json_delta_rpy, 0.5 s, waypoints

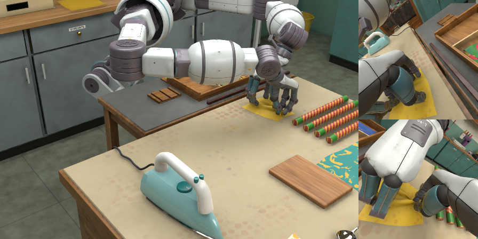R 712 -433 20, -1 1 -100, 68 73 0, 0, tips 21 50 152, 31 66 154, 6 64 152. L 629 -372 28, -1 0 -100, 58 81 -1, 47, tips 21 -24 153, 30 -92 155, 6 -91 155. Base. Camera 762 -1879 808, -25 82 -51, 96 29 0

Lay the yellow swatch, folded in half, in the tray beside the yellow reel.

{"right": {"position": {"x": 0.0, "y": 0.0, "z": -0.5}, "thumb": {"thumb_x": 3.0, "thumb_y": 20.0, "thumb_z": -8.0}, "index": {"index_x": -1.5, "index_y": -14.2, "index_z": -6.1}, "middle": {"middle_x": 0.0, "middle_y": -4.0, "middle_z": -2.0}}, "left": {"position": {"x": 0.9, "y": 0.8, "z": -5.8}, "grip": 0.40, "thumb": {"thumb_x": -0.1, "thumb_y": 0.4, "thumb_z": 0.1}, "index": {"index_x": 0.0, "index_y": 0.2, "index_z": 0.0}, "middle": {"middle_x": 0.0, "middle_y": -0.1, "middle_z": 0.0}}, "base": {"forward": -0.1, "left": -0.1, "turn_left": 0.0}}
